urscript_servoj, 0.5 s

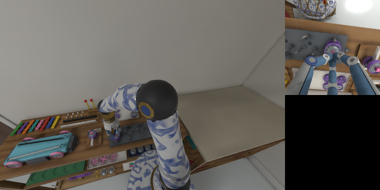R joints -25 16 15 117 -5 48 -24, 364 241 882, -1 0 -100, 40 92 0, 0, tips 0 -7 147, 7 4 147, -6 4 147. Torso joints 453. Base. Camera 22 133 1485, 73 -17 -66, -22 -98 0
servoj([-0.4320, 0.2873, 0.2676, 2.0398, -0.0916, 0.8348, -0.4129])
rq_move(255)
set_thumb([0.000, -0.007, 0.147])
set_index([0.007, 0.004, 0.147])
set_middle([-0.006, 0.004, 0.147])
set_torso([0.453])
set_base([0.000, 0.000, 0.0000])

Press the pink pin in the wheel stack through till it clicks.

servoj([-0.4376, 0.3218, 0.2622, 2.0557, -0.1057, 0.7864, -0.4017])
set_thumb([0.000, -0.002, 0.144])
set_index([0.002, 0.000, 0.144])
set_middle([0.000, 0.000, 0.144])
